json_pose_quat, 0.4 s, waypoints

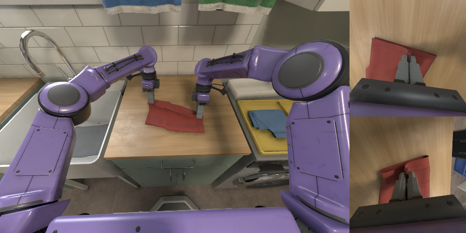R 506 -135 85, -37 5 -93, -92 10 38, 8. L 604 103 98, -20 3 -98, 97 -10 -21, 6. Base. Head -2 52. Camera 126 -3 566, 62 -2 -79, -3 -100 0
{"right": {"position": [0.506, -0.135, 0.085], "rotation": [0.123, 0.656, -0.730, -0.147], "gripper": 0.008}, "left": {"position": [0.604, 0.103, 0.098], "rotation": [0.081, -0.738, -0.667, 0.066], "gripper": 0.006}, "base": [0.000, 0.000, 0.000], "head": [-0.034, 0.907]}

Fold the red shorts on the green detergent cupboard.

{"right": {"position": [0.513, -0.136, 0.072], "rotation": [0.138, 0.652, -0.727, -0.164], "gripper": 0.007}, "left": {"position": [0.615, 0.102, 0.072], "rotation": [0.085, -0.738, -0.666, 0.072], "gripper": 0.007}}
